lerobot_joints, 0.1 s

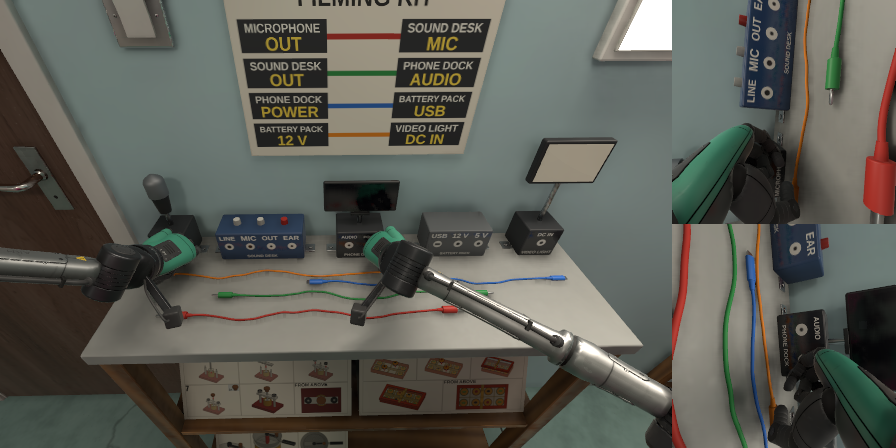R joints 48 32 -62 98 5 -66 15, 587 -118 17, 40 -47 -79, 81 59 5, 9, tips 18 30 107, 18 64 108, 6 44 75, -10 40 66, -21 39 60. L joints -63 130 28 101 8 -33 69, 580 335 15, 38 48 -79, -82 56 -6, 9, tips 17 -29 107, 18 -64 108, 6 -43 75, -10 -40 66, -21 -39 59. Torso joints 283. Base. Head 0 34. Camera 126 1 499, 78 0 -63, 0 -100 0
{"right_j1.pos": 48.1, "right_j2.pos": 31.9, "right_j3.pos": -62.3, "right_j4.pos": 97.7, "right_j5.pos": 4.9, "right_j6.pos": -66.0, "right_j7.pos": 15.5, "right_grip.pos": 10, "right_thumb_x.pos": 17.6, "right_thumb_y.pos": 29.6, "right_thumb_z.pos": 106.6, "right_index_x.pos": 17.5, "right_index_y.pos": 64.1, "right_index_z.pos": 108.1, "right_middle_x.pos": 6.3, "right_middle_y.pos": 43.5, "right_middle_z.pos": 74.6, "right_ring_x.pos": -10.0, "right_ring_y.pos": 40.2, "right_ring_z.pos": 66.4, "right_little_x.pos": -20.9, "right_little_y.pos": 39.5, "right_little_z.pos": 59.8, "left_j1.pos": -63.2, "left_j2.pos": 129.8, "left_j3.pos": 28.5, "left_j4.pos": 101.3, "left_j5.pos": 8.4, "left_j6.pos": -33.5, "left_j7.pos": 69.3, "left_grip.pos": 10, "left_thumb_x.pos": 17.3, "left_thumb_y.pos": -29.4, "left_thumb_z.pos": 106.7, "left_index_x.pos": 17.8, "left_index_y.pos": -63.9, "left_index_z.pos": 107.7, "left_middle_x.pos": 6.3, "left_middle_y.pos": -43.4, "left_middle_z.pos": 74.5, "left_ring_x.pos": -10.4, "left_ring_y.pos": -40.4, "left_ring_z.pos": 65.9, "left_little_x.pos": -21.1, "left_little_y.pos": -39.3, "left_little_z.pos": 59.2, "t1.pos": 283.1, "forward.pos": 0.0, "left.pos": 0.0, "turn_left.pos": 0.0, "pan.pos": 0.0, "tilt.pos": 34.0}

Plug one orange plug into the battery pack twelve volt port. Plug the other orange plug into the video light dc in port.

{"right_j1.pos": 47.5, "right_j2.pos": 31.2, "right_j3.pos": -62.7, "right_j4.pos": 96.3, "right_j5.pos": 3.6, "right_j6.pos": -64.7, "right_j7.pos": 16.2, "right_grip.pos": 10, "right_thumb_x.pos": 17.6, "right_thumb_y.pos": 29.5, "right_thumb_z.pos": 106.6, "right_index_x.pos": 17.9, "right_index_y.pos": 64.6, "right_index_z.pos": 107.6, "right_middle_x.pos": 6.0, "right_middle_y.pos": 43.6, "right_middle_z.pos": 75.1, "right_ring_x.pos": -10.0, "right_ring_y.pos": 40.1, "right_ring_z.pos": 66.8, "right_little_x.pos": -20.6, "right_little_y.pos": 39.5, "right_little_z.pos": 59.8, "left_j1.pos": -63.7, "left_j2.pos": 131.6, "left_j3.pos": 26.5, "left_j4.pos": 100.5, "left_j5.pos": 4.9, "left_j6.pos": -33.6, "left_j7.pos": 74.3, "left_grip.pos": 9, "left_thumb_x.pos": 17.2, "left_thumb_y.pos": -29.3, "left_thumb_z.pos": 106.7, "left_index_x.pos": 17.7, "left_index_y.pos": -64.0, "left_index_z.pos": 107.4, "left_middle_x.pos": 6.1, "left_middle_y.pos": -43.5, "left_middle_z.pos": 74.7, "left_ring_x.pos": -10.6, "left_ring_y.pos": -40.5, "left_ring_z.pos": 66.1, "left_little_x.pos": -21.4, "left_little_y.pos": -39.1, "left_little_z.pos": 59.4, "t1.pos": 280.8, "forward.pos": 0.0, "left.pos": 0.0, "turn_left.pos": 0.0, "pan.pos": 0.1, "tilt.pos": 33.9}
